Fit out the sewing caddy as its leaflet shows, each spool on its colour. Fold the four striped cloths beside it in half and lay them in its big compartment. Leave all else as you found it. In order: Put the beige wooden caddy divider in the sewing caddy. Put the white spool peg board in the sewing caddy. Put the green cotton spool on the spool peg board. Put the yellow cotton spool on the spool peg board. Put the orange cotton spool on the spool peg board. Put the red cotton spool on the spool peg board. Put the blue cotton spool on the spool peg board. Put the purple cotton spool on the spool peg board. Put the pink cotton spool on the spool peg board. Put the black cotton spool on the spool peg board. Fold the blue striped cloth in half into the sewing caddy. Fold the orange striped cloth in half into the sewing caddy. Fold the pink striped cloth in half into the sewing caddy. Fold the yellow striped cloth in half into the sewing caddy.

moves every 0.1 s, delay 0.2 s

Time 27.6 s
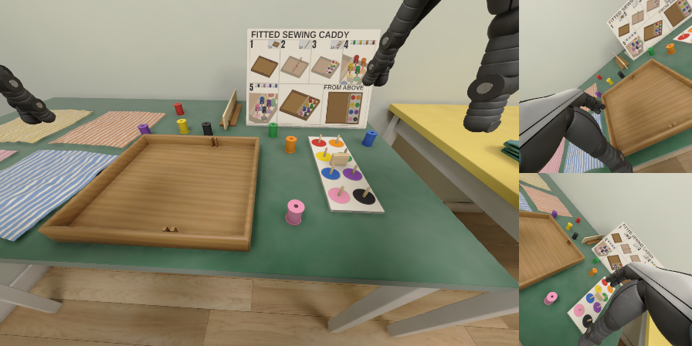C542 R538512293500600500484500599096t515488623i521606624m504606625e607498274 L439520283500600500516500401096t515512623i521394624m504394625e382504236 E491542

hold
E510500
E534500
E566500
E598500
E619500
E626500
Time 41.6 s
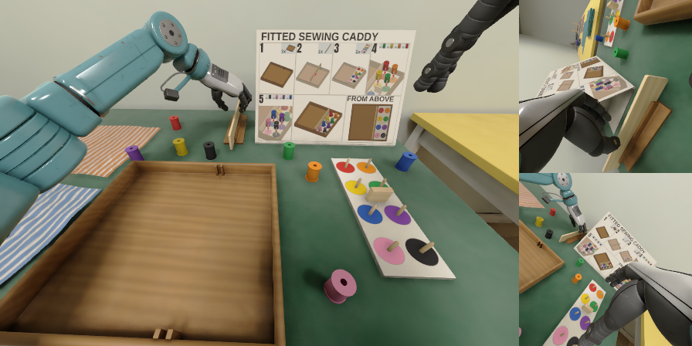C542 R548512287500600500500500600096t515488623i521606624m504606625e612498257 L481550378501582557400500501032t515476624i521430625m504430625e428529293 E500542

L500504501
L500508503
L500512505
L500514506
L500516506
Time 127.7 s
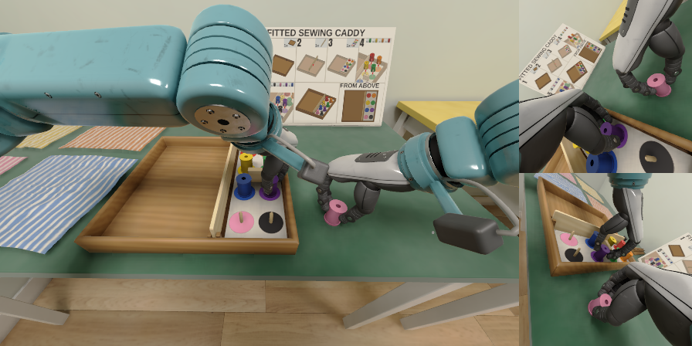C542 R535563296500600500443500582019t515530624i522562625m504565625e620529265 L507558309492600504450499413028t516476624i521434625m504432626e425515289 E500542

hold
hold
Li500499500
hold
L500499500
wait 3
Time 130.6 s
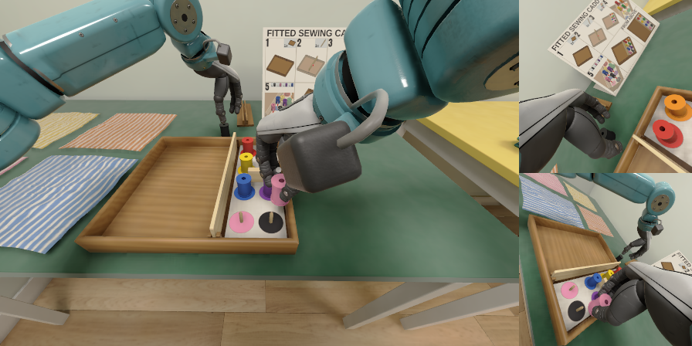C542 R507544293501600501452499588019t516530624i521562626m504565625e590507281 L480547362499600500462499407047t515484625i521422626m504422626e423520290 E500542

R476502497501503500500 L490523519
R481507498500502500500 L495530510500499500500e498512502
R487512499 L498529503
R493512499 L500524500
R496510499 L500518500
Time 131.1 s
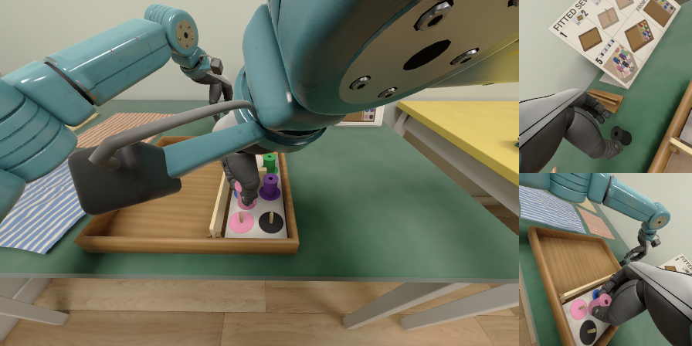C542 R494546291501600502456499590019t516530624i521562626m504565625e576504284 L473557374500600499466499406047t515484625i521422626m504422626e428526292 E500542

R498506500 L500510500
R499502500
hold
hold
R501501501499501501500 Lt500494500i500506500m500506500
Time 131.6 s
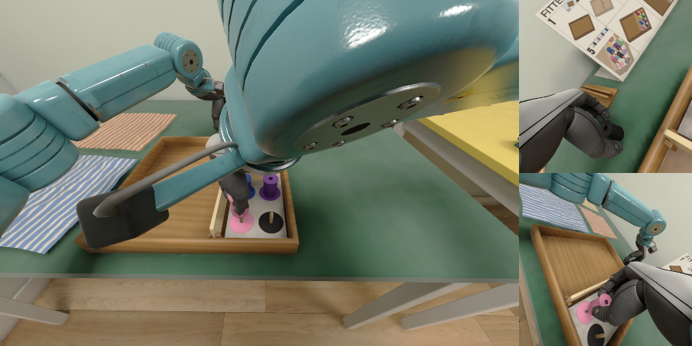C542 R492550291500600502456499590019t516530624i521562626m504565625e574505285 L473563374500600500466500406047t515484625i521422626m504422626e426528292 E500542

R501502501499501502500
R501503501 Lt500494500i500506500
R500503500 Lt500495500i500506500m500506500
R500503500 Lt500496500i500506500m500506500
R500504500 Lt500495500i500507500m500506500
R500505500 Lt500495500i500507500m500506500
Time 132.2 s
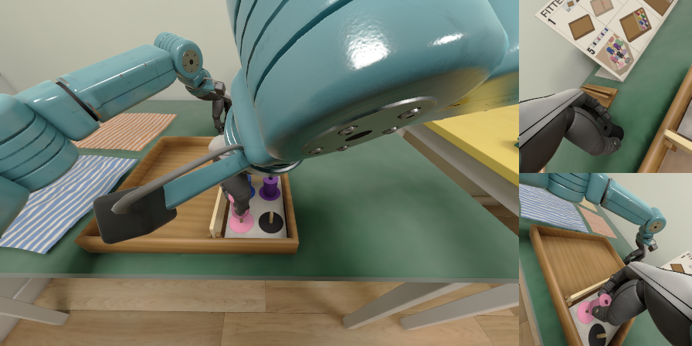C542 R492551292499600501456499590019t516530624i521562626m504565625e575506286 L473563374500600500466500406032t515477625i521430626m504430626e426528292 E500542

R500506500 Lt500495500i500507500m500506500
R500507500500501500500 Lt500499500m500506500
R500508500 Lt500496499i500503499m500501499
R500508500500502500500 Lt501490497i500505498m500501498
R500508500 Lt501485496i500506497m500502498
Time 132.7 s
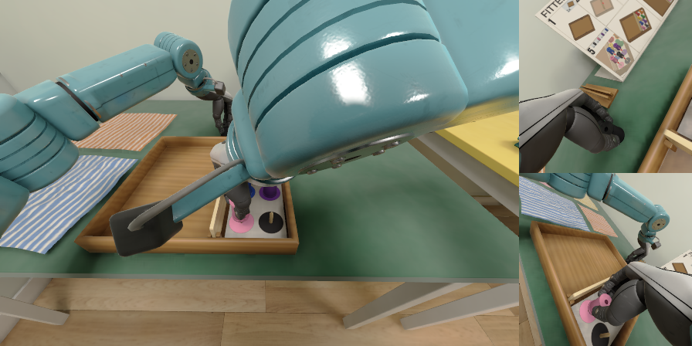C542 R492554292499600501457499590019t516530624i521562626m504565625e575508287 L473563374500600500466500406022t515475625i521438626m504437626e426528292 E500542

R500507500500501500500 Li499507497
R500506500500501500500 Li499509498m500505499
R500505500 Li499509498
R500504500 Lm500505498
hold
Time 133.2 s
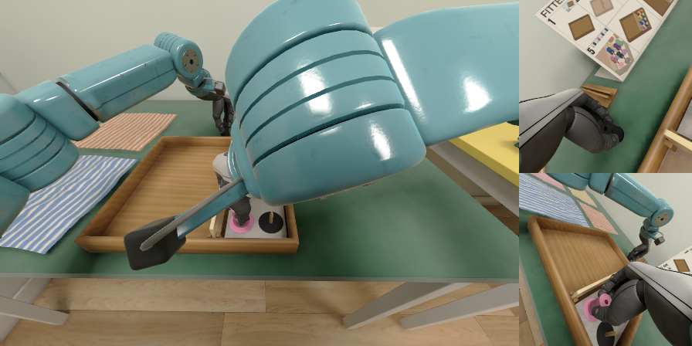C542 R492558292499600501459499591019t516530624i521562626m504565625e574509287 L473563374500600500466500406020t515472624i521437626m504436626e426528292 E500542

hold
hold
Rt500506499i499495499m501498500
Rt500499500i500499500m500499500
Ri500501500m500501500
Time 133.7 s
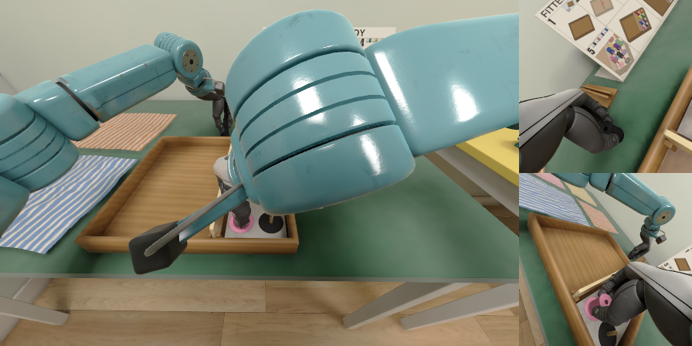C542 R492559292499600501459499591019t516530624i521562626m504565625e574509287 L473563374500600500466500406020t515472624i521438626m504436625e426528292 E500542

Rt500499500i500502500m500502500
Rt500499500i500503500m500503500
Rt500498500i500503500m500503500
Rt500494500i500508500m500505500
Rt500495500i500506500m500503500
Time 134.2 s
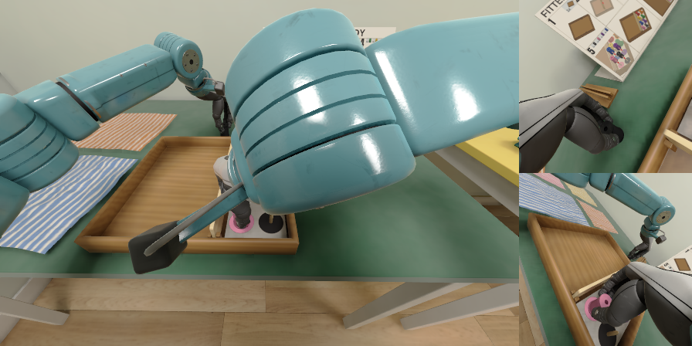C542 R492559292499600501459499591025t516527625i521565626m504568625e574509287 L473563374500600500466500406020t515472624i521438626m504436625e426528292 E500542

hold
hold
hold
Ri500500499
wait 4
R500499500
hold
hold
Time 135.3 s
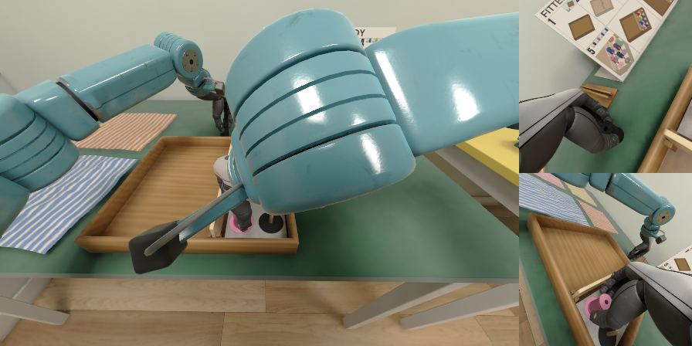C542 R492559292499600501459499591034t515522625i521571625m504571625e574509287 L473563374500600500466500406020t515472624i521438626m504436625e426528292 E500542

hold
R500493500 L500490500
R500486500 L500478500
R500478500 L500466500
R502474501 L501462498
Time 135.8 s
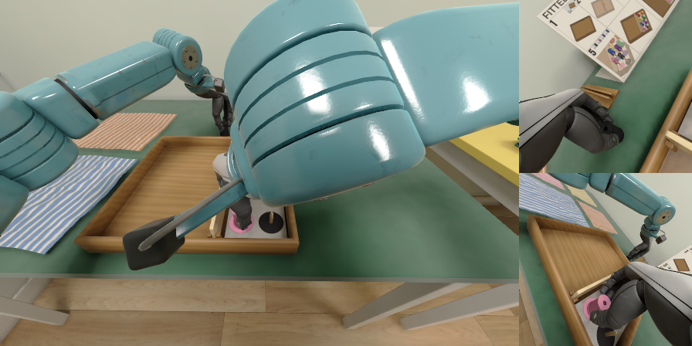C542 R492556292499600501459499591034t515522625i521571625m504571625e574509287 L473561374500600500466500406020t515472624i521438626m504436625e427528292 E500542

R509475503500499500500 L506467487500501500500
R517481506500498500500 L510477475500503500500
R522488509500497500500 L513488466500504500500e475493493
R525493510500496500500 L515496461500505499500e472495492
R527495510500496500500 L516500459500505499500
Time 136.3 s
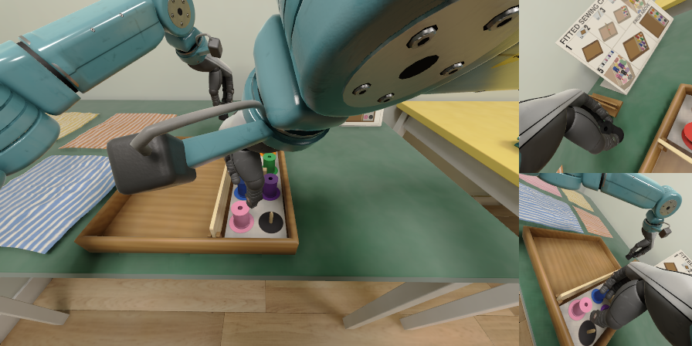C542 R498545294498600501457499590034t515522625i521571625m504571625e582506284 L477545365500600500463500407020t515472624i521438626m504436625e424519290 E500542

R528496510500496499500 L516501459499505500500
R528496510500496499500e528507489 L516500459499505500500
R527496510500496500500 L516500459499505499500
R527496510499496500500 L516500459499505499500
R528497511499497499500 L516500460499506500500
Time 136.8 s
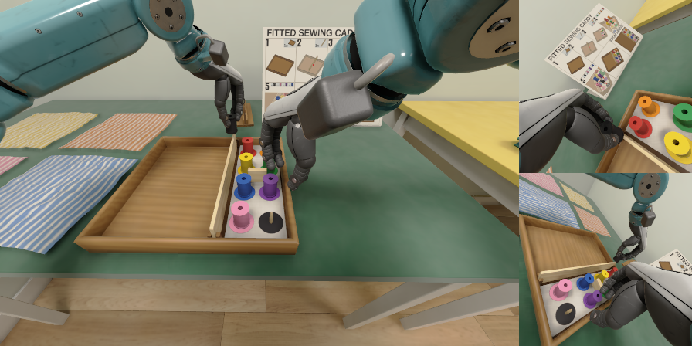C542 R513542299499600501450499587034t515522625i521571625m504571625e598511279 L486545344501600500454501411020t515472624i521438626m504436625e414519286 E500542

R528496511500497499500 L516500460500506500500e495494496
R527495510500496500500 L516500460500505499500
R527496510500496500500 L516500459499505499500
R527497511500496499500 L516500460499505500500
R527496511500497499500 L517499460499505500500
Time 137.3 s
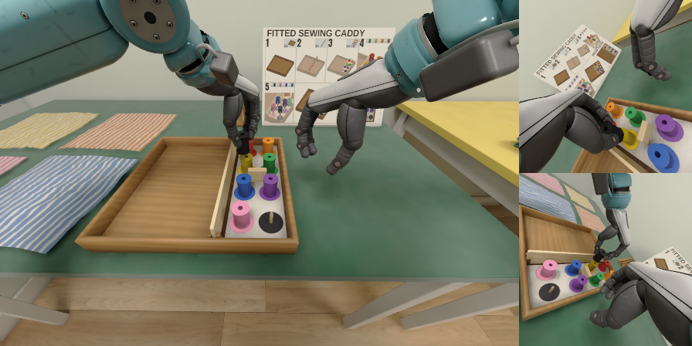C542 R526540304499600500445499583034t515522625i521571625m504571625e608515274 L493545324502600501447501415020t515472624i521438626m504436625e411517285 E500542

R528495510500497500500 L517499459499505500500e506490499
R528495510500496500500 L516500459500505500500
R527496510500496500500 L516501460500505500500
R524497509500497499500 L514504466499504499500
R521497508500497499500e509502490 L511508472499504499500
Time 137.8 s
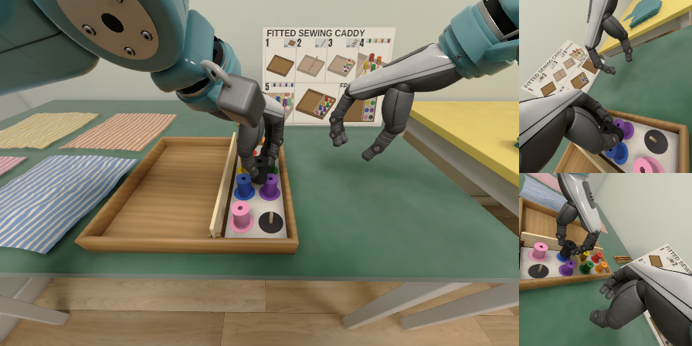C542 R542538311499600500438500579034t515522625i521571625m504571625e618522266 L503545300502600501439501421020t515472624i521438626m504436625e415512285 E500542

R517497506 L507512482
R512498505500499500500 L504513490t500488497m501504499
R506499503500499500500 L502509496
hold
R500500500
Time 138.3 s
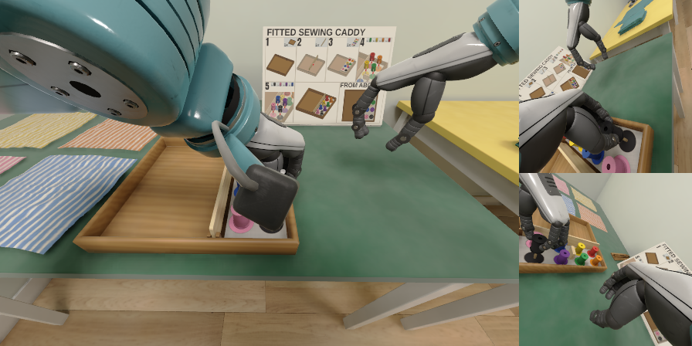C542 R550536313500600500436500576034t515522625i521571625m504571625e621522263 L507549291503600500436502423020t515472624i521438626m504436626e418513286 E500542

hold
hold
L499501501501500501500
L499502501
L499503500
L500503500
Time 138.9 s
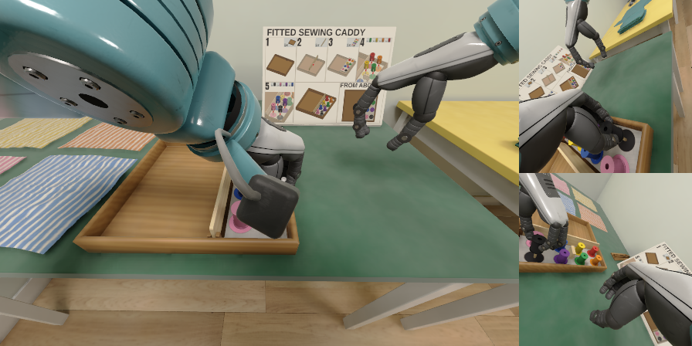C542 R550536313500600500436500576034t515522625i521571625m504571625e621522263 L507550291502600501436502423020t515472624i521438626m505436626e418513286 E500542

L500503500
L500504499
L500505500
L500506500e500499499
L500507500
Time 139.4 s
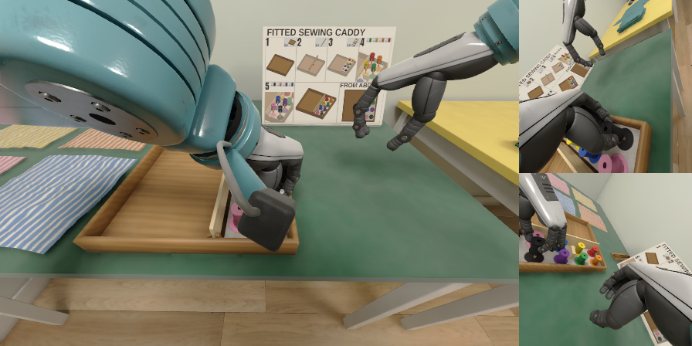C542 R550536313500600500436500576034t515522625i521571625m504571625e621522263 L506552291502600500436501423020t515472624i521438626m505436626e418514286 E500542

L500507500
L500508500
L500508500
L500507500
L500507500
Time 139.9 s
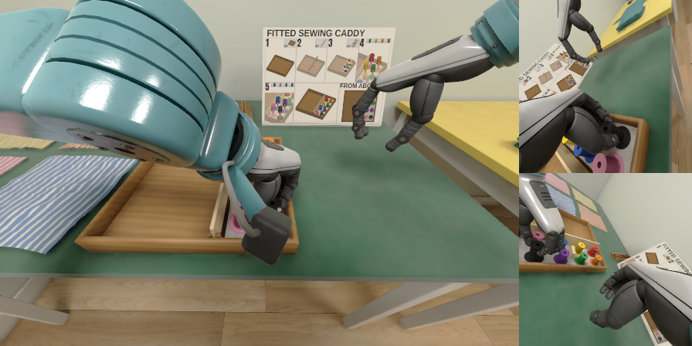C542 R550537314500600500436500576034t515522625i521571625m504571625e621522263 L507557292502600501436502423020t515472624i521438626m505436626e418516287 E500542

L500505500
L500503500t502488497
L500502500
hold
hold
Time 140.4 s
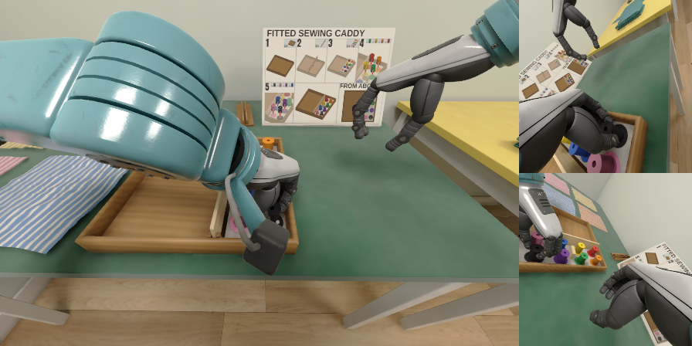C542 R550537314500600500436500576034t515522625i521571625m504571625e621522263 L506559292502600501436502423020t515472624i521438626m505436626e418517287 E500542

hold
Lt501494498i500505498m500502499
Lt499500500i500501500m500501500
Lt500501500i500499500m500499500
Lt500501500i500498500m500498500
Lt500501500i500497500m500497500
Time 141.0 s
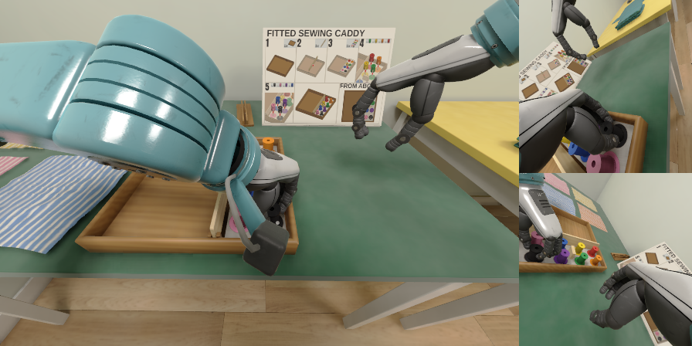C542 R550537314500600500436500576034t515522625i521571625m504571625e621522263 L506559292502600501436501423023t515474625i521437626m504436626e418517287 E500542

Lt500502500i500497500m500497500
Lt500505500i500492500m500494500
Lt500503500i500494500m500496500
hold
hold
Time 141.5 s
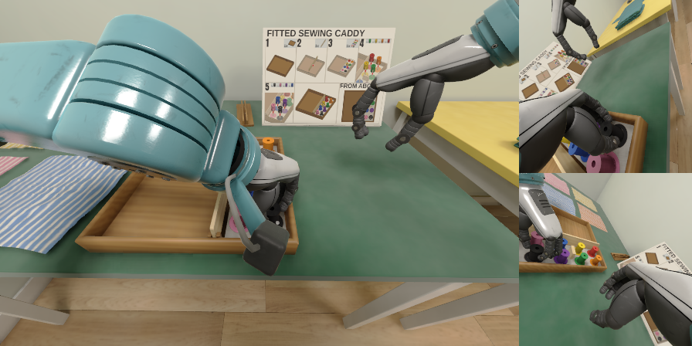C542 R550537314500600500436500576034t515522625i521571625m504571625e621522263 L506559292502600501436501423031t515477624i521431626m504431626e418517287 E500542

hold
hold
hold
L500499500
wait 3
R496501500500502500500t500495500i500506500m500506500 L500492500t500504500i500496500m500495500
R492502500500505500500t500491500i500509500m500509500 L500483500t500509500i500491500m500490500
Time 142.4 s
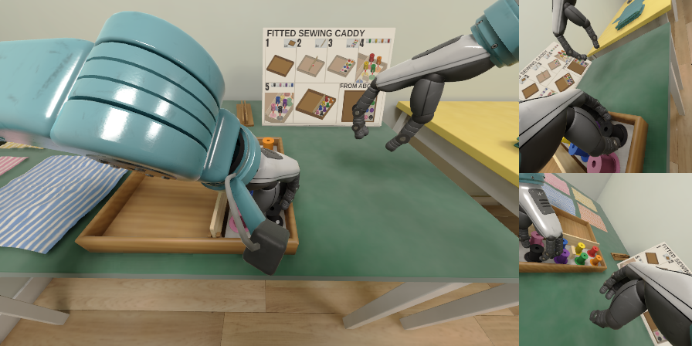C542 R550537314500600500436500576034t515522625i521571625m504571625e621522263 L506559292502600501436501423034t515478624i521429626m504429626e418517287 E500542

R488503500500507500500 L499475501
R485504500500509500500 L497472503500498501500
R483504500500510500500 L489476509500494501500
R483504501500510500500 L480484515500491500500
R483504501500510500500 L475492519500488500500
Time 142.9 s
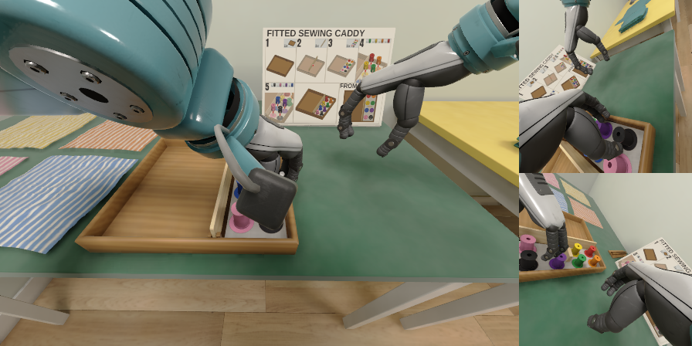C542 R543539314500600500447500585052t515513625i521580625m504580625e617520267 L504547293501600501439501421052t515486624i521420626m504420626e417511285 E500542

R483505500500510500500 L474496520500487500500
R484505500500509500500 L474497520500487500500e482498491
R483504501500509500500 L473498521500487501500
R483504501500510500500 L473498521500487501500
R484504500500510500500 L474498520500487501500
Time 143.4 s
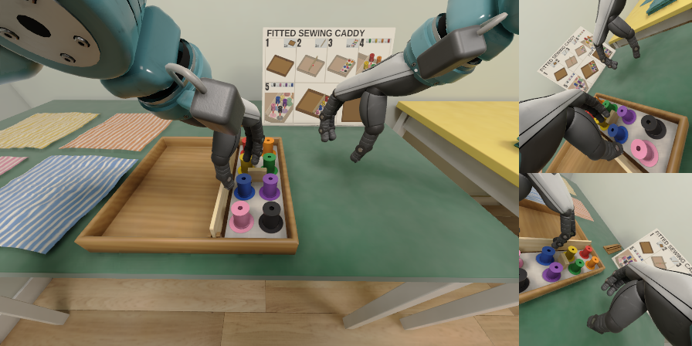C542 R535541314500600499461500592052t515513625i521580625m504580625e612518271 L492544303501600500456501410052t515486624i521420626m504419626e409511281 E500542

R485504500501509500500 L476498518500489500500
R487503500501507500500 L479498516500490500500
R490503500500506500500 L484498512500492501500
R493502500500504500500 L488499509500494501500
R496501500500502500500 L494499505
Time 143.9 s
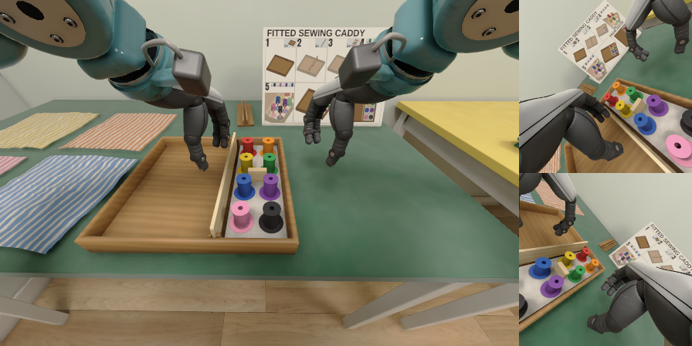C542 R527543314500600500477500597052t515513625i521580625m504580625e603514277 L479543313500600500477500403052t515486624i521420626m504419626e402512278 E500542

hold
L500500500500500500500
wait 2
L501501500
R500501501e501496498 Le500497498
Re501495497 L500501500e499494497
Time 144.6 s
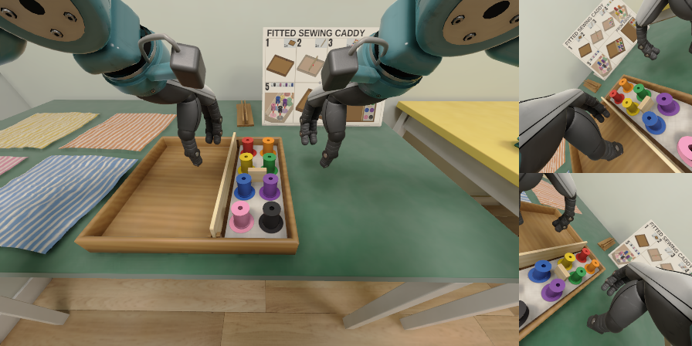C542 R526543314500600500479500598052t515513625i521580625m504580625e602513278 L477543314500600500480500402052t515486624i521420626m504419626e402512277 E500542

Re501495496 Le498494497
R500501500e501494496 L500501500e499495497
Re501491495 Le499492495
Re501490494 Le499490494
Re501490494 Le499490494
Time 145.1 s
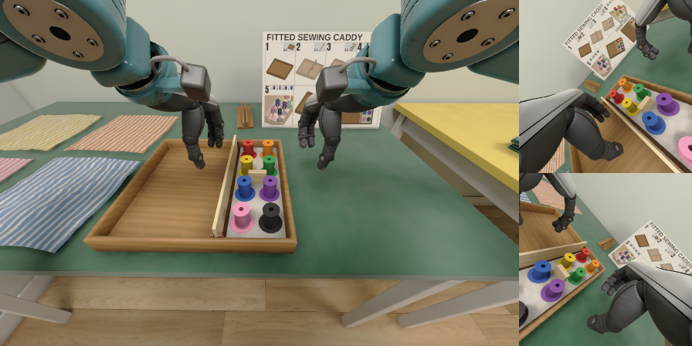C542 R526548317500600500479500598052t515513625i521580625m504580625e602514278 L477548317500600500480500402052t515486624i521420626m504419626e401514278 E500542

Re501489494 Le499489493
R500502500e501489494 Le499489493
Re500488493 Le500488493
Re500488493 Le500488493
R500500500e500487493 Le500487493
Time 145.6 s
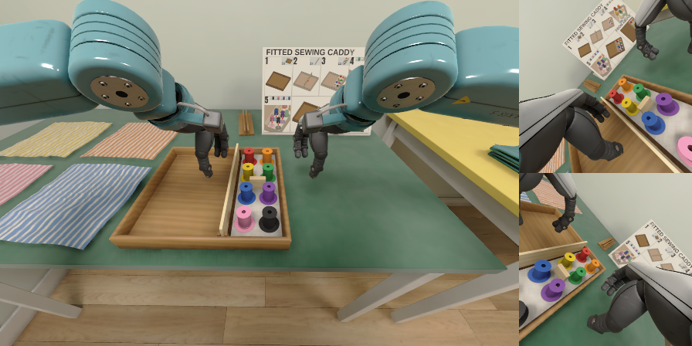C542 R526559323500600500479500598052t515513625i521580625m504580625e602520281 L477559323500600500480500402052t515486624i521420626m504419626e401519281 E500542

Re499488494 Le500488494
R500500500e499490495 Le501490495
Re499491495 L500499500e501491495
Re499492496 Le501492496
R500499499e499493497 Le500494497
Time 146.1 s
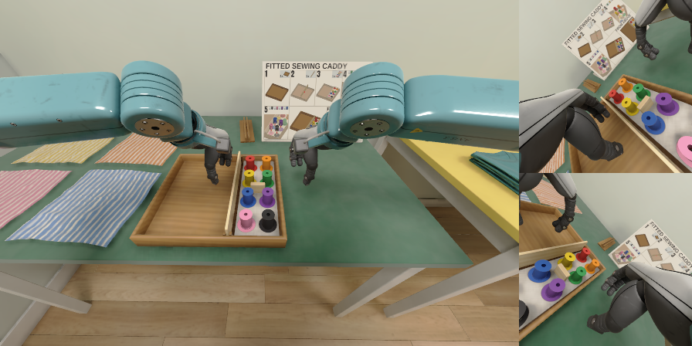C542 R526571330500600500479500598052t515513625i521580625m504580625e602525284 L477571329500600500480500402052t515486624i521420626m504419626e401524284 E500542

Re500496498 L500500501e500496498
Le499497498
hold
hold
hold
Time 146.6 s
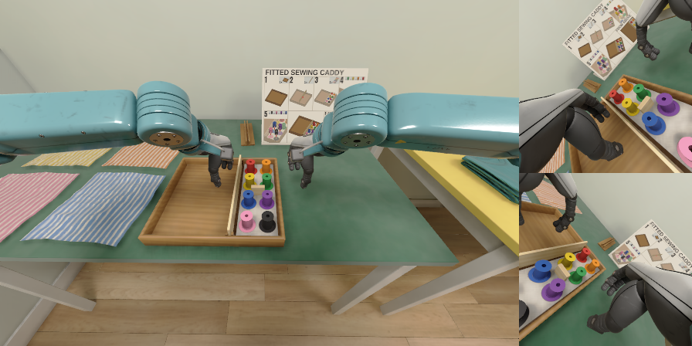C542 R526575332500600500479500598052t515513625i521580625m504580625e602527286 L477575332500600500480500402052t515486624i521420626m504419626e401526286 E500542

B500502500
B500507500
B500516500
B501525500
B501534500
